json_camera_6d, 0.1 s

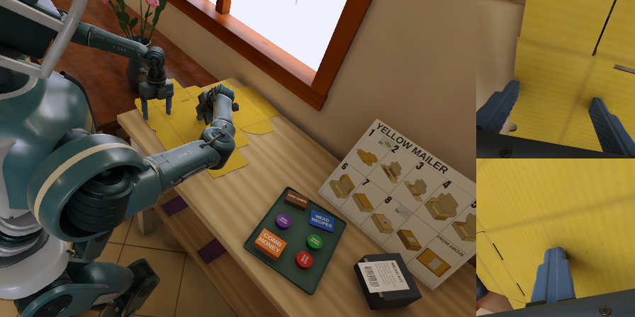R -145 -158 1171, -46 21 86, 27 96 -9, 0. L -300 -167 1135, -13 80 59, 78 -28 56, 80. Base. Camera 773, 18 -67 -71
{"right": {"position": [-0.145, -0.158, 1.171], "rotation": [0.845, -0.193, 0.499, 0.273, 0.958, -0.092], "gripper": 0.000}, "left": {"position": [-0.300, -0.167, 1.135], "rotation": [-0.612, -0.531, 0.586, 0.780, -0.283, 0.559], "gripper": 0.080}, "base": [0.000, 0.000, 0.000]}

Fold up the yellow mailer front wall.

{"right": {"position": [-0.151, -0.133, 1.162], "rotation": [0.806, -0.228, 0.546, 0.325, 0.942, -0.087], "gripper": 0.000}, "left": {"position": [-0.300, -0.136, 1.119], "rotation": [-0.660, -0.510, 0.552, 0.740, -0.314, 0.595], "gripper": 0.080}, "base": [0.000, 0.000, 0.000]}
